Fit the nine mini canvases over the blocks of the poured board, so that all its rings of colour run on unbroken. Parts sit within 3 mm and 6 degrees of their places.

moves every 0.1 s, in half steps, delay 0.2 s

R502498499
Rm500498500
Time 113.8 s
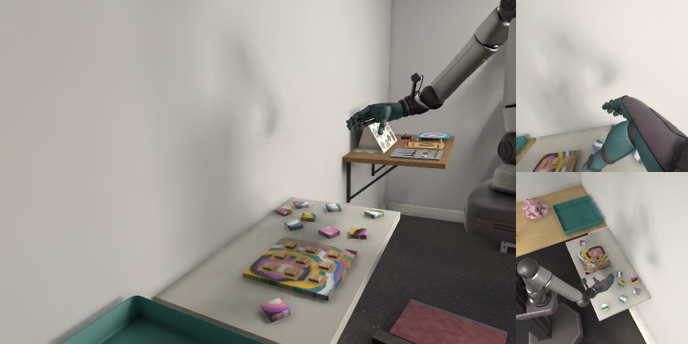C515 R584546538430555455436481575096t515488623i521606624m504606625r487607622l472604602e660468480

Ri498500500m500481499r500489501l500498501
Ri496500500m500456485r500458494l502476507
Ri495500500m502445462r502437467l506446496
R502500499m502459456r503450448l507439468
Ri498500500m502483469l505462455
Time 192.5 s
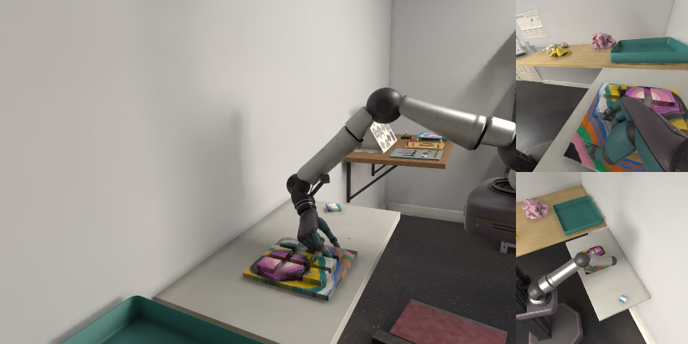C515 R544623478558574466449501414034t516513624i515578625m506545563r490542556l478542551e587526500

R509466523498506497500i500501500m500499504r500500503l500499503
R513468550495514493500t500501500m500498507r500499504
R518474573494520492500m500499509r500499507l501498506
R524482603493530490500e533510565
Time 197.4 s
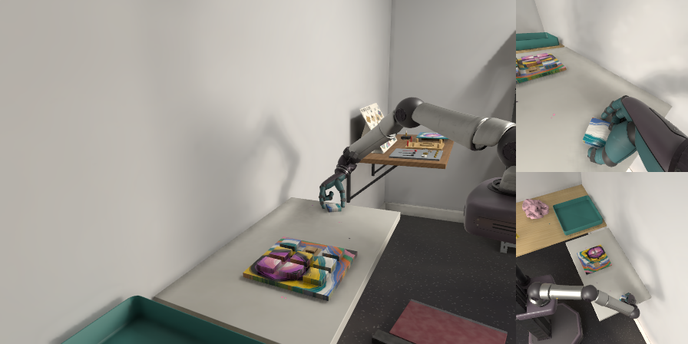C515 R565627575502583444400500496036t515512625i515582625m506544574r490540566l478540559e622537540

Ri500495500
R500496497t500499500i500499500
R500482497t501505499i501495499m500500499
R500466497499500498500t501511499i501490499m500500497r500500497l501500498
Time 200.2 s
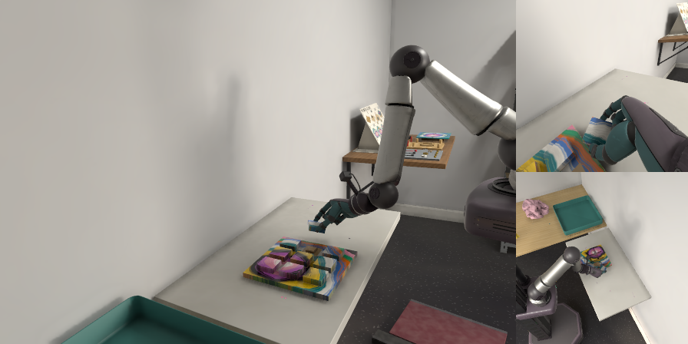C515 R537615501431571514519499598029t515516625i515576625m506545563r490543556l478541551e598501493

R469504412488558472500
R476506436488542476500
R487508460490528483500
R493506480
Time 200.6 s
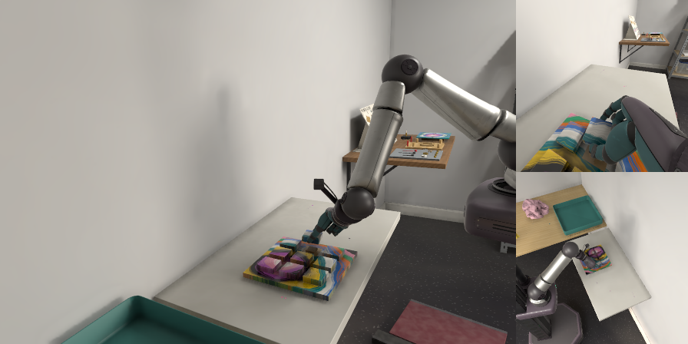C515 R533617488447580528546500589029t515516625i515575625m506545563r490543556l478541551e590507483

R499504491
hold
hold
hold
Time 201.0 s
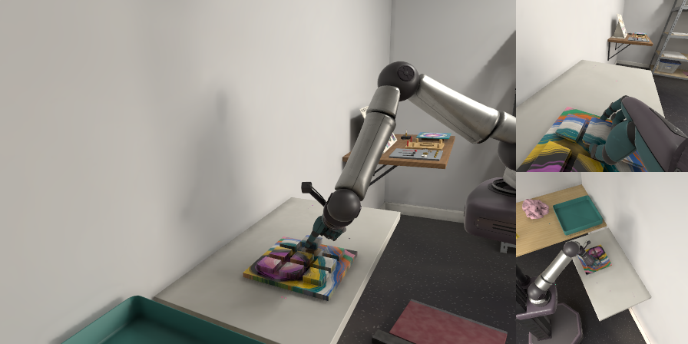C515 R532618486452583529551500586029t515516625i515575625m506545563r490543556l478541551e588510482

hold
hold
hold
hold
R504498502
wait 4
R503506500500502500500
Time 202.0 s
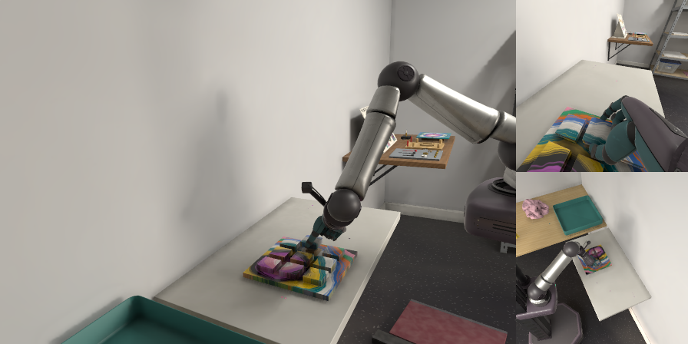C515 R532618486452583529551500586029t515516625i515575625m506545563r490543556l478541551e588510482

R503512500
R503518500
R503518500
R503516500
R503512500
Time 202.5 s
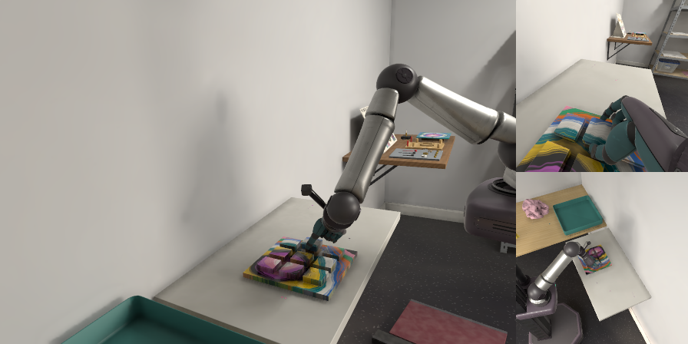C515 R532620486453583529552500585029t515516625i515575625m506545563r490543556l478541551e587512482

R503510500
R503508500
R503506500
hold
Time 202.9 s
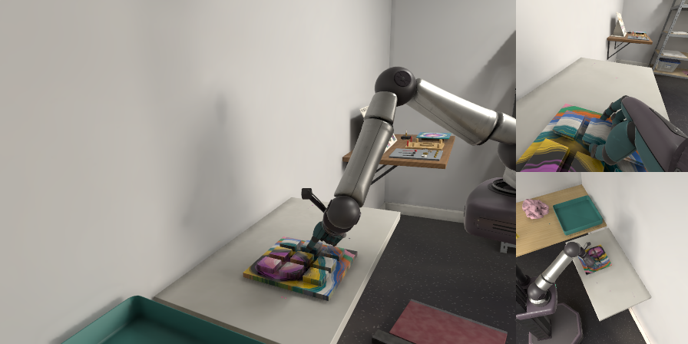C515 R532623486453583529552500585029t515516625i515575625m506545563r490543556l478541551e586513482

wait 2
R503500500t500512498i501489498
Rt500504500i500496500
Rt500499500i500501500
Rt500497500i500503500
R503490500t500496500i500504500
R504476499
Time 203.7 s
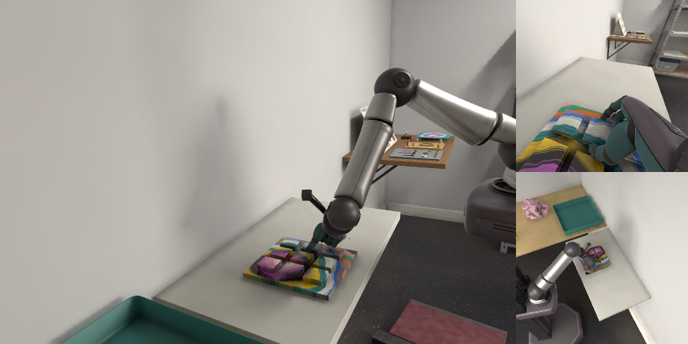C515 R532623486453583529552500585032t515514625i515577625m506545563r490543556l478541551e586513482

R508462494503500505500t500498500
R515454487507500510500t500500499m500499503r500498502l500499502
R526450474510500517500t500501500m500499507r500499504l500499503
R539446462513500522500m500499508r500498507l501498506
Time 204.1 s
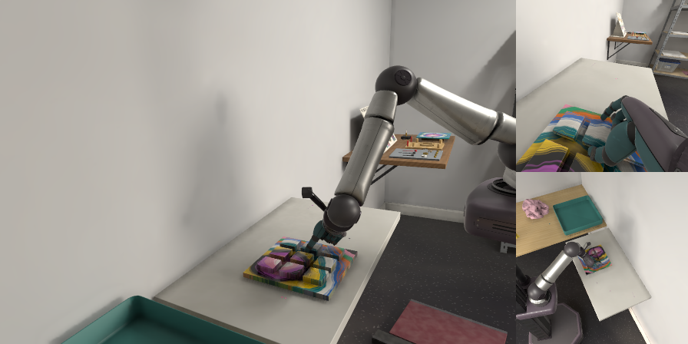C515 R533619486451582530552500585036t515511624i515580625m506544563r490543556l478541551e588510481

R555440449515500524500t500501500m500500506l500500504
R566436438515500524500m500500505r500500504l500500502
R573436431510500517500r500500502l500500502
R573436431r500500502
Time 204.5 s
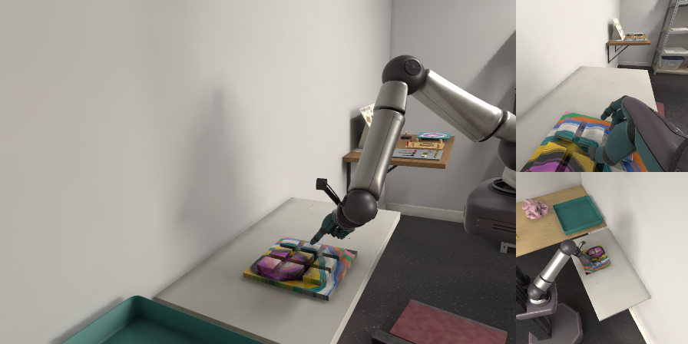C515 R538610480443574535552500585035t515512624i515580625m506543571r490541563l478540556e591503475

R566444438503502505500
R555452446503500505500r500500502l501500502
R541466461r500499501
R529476472502500503500r500499501
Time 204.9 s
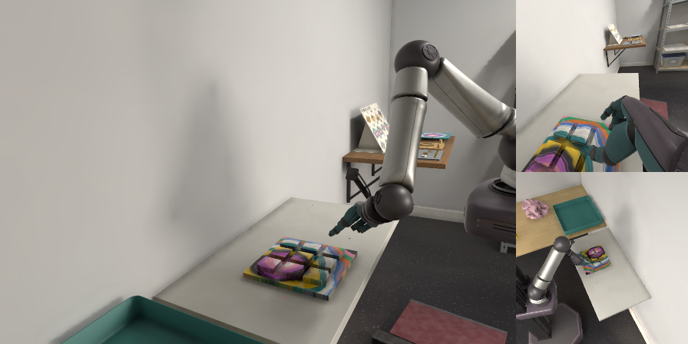C515 R549600469438569538552500585034t515513624i515580625m506543574r490541565l478540558e596496469

hold
R510494493l500499500
hold
hold
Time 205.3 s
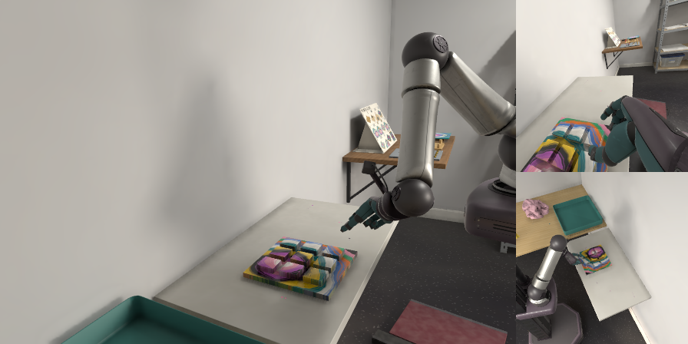C515 R554597465437567539552500585034t515513624i515580625m506543574r490540566l479540559e597495467

hold
hold
hold
hold
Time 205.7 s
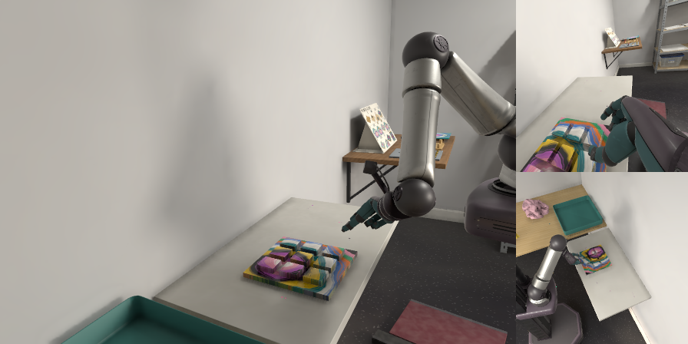C515 R554597465437567539552500585034t515513624i515580625m506543574r490540566l479539559e597495467

hold
hold
hold
hold
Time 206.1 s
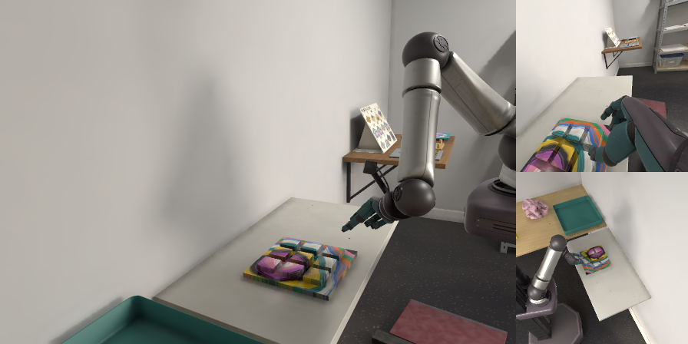C515 R554597465437567539552500585034t515513624i515580625m506543574r490540566l479539559e597495467

done
